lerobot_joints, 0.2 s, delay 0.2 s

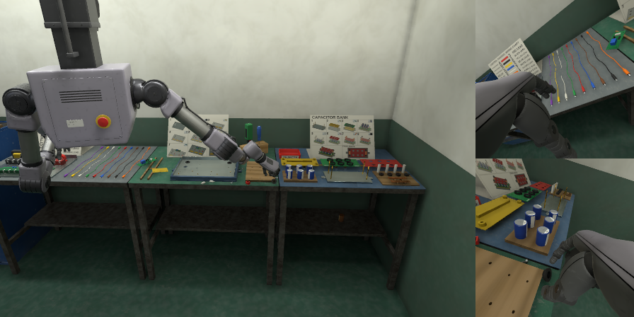R joints -8 47 60 8 -50 119, 314 -775 840, 33 -10 -94, -33 -94 -2, 26, tips 15 18 124, 23 74 125, 5 44 74, -11 40 66, -27 38 59. L joints 2 12 125 9 -90 7, 460 309 1007, 0 0 -100, -100 0 0, 96, tips 15 12 123, 26 -105 124, 5 -106 125, -16 -106 122, -40 -102 103. Torso joints 552. Base. Camera -1129 -309 1599, 90 -17 -40, -19 -98 -1
{"right_j1.pos": -8.2, "right_j2.pos": 46.8, "right_j3.pos": 60.2, "right_j4.pos": 7.6, "right_j5.pos": -50.2, "right_j6.pos": 119.1, "right_grip.pos": 27, "right_thumb_x.pos": 15.1, "right_thumb_y.pos": 18.2, "right_thumb_z.pos": 124.4, "right_index_x.pos": 22.9, "right_index_y.pos": 74.2, "right_index_z.pos": 125.4, "right_middle_x.pos": 5.0, "right_middle_y.pos": 43.6, "right_middle_z.pos": 74.4, "right_ring_x.pos": -11.3, "right_ring_y.pos": 40.0, "right_ring_z.pos": 66.2, "right_little_x.pos": -27.0, "right_little_y.pos": 37.6, "right_little_z.pos": 59.5, "left_j1.pos": 2.5, "left_j2.pos": 11.6, "left_j3.pos": 124.6, "left_j4.pos": 9.4, "left_j5.pos": -89.5, "left_j6.pos": 6.6, "left_grip.pos": 100, "left_thumb_x.pos": 15.0, "left_thumb_y.pos": 12.0, "left_thumb_z.pos": 123.1, "left_index_x.pos": 25.9, "left_index_y.pos": -105.4, "left_index_z.pos": 124.4, "left_middle_x.pos": 5.0, "left_middle_y.pos": -106.2, "left_middle_z.pos": 125.3, "left_ring_x.pos": -16.1, "left_ring_y.pos": -106.3, "left_ring_z.pos": 121.7, "left_little_x.pos": -39.7, "left_little_y.pos": -102.0, "left_little_z.pos": 103.2, "t1.pos": 552.5, "forward.pos": 0.0, "left.pos": 0.0, "turn_left.pos": 0.0}

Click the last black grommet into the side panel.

{"right_j1.pos": -6.0, "right_j2.pos": 45.6, "right_j3.pos": 56.7, "right_j4.pos": 6.3, "right_j5.pos": -49.2, "right_j6.pos": 118.8, "right_grip.pos": 27, "right_thumb_x.pos": 15.2, "right_thumb_y.pos": 18.1, "right_thumb_z.pos": 124.4, "right_index_x.pos": 23.2, "right_index_y.pos": 73.5, "right_index_z.pos": 125.6, "right_middle_x.pos": 5.0, "right_middle_y.pos": 43.6, "right_middle_z.pos": 74.0, "right_ring_x.pos": -11.3, "right_ring_y.pos": 39.7, "right_ring_z.pos": 66.4, "right_little_x.pos": -27.0, "right_little_y.pos": 37.6, "right_little_z.pos": 59.2, "left_j1.pos": 2.5, "left_j2.pos": 11.6, "left_j3.pos": 124.6, "left_j4.pos": 9.4, "left_j5.pos": -89.5, "left_j6.pos": 6.6, "left_grip.pos": 100, "left_thumb_x.pos": 15.0, "left_thumb_y.pos": 12.0, "left_thumb_z.pos": 123.1, "left_index_x.pos": 25.9, "left_index_y.pos": -105.4, "left_index_z.pos": 124.4, "left_middle_x.pos": 5.0, "left_middle_y.pos": -106.2, "left_middle_z.pos": 125.3, "left_ring_x.pos": -16.1, "left_ring_y.pos": -106.3, "left_ring_z.pos": 121.7, "left_little_x.pos": -39.7, "left_little_y.pos": -102.0, "left_little_z.pos": 103.2, "t1.pos": 552.5, "forward.pos": 0.1, "left.pos": -0.1, "turn_left.pos": 0.0}
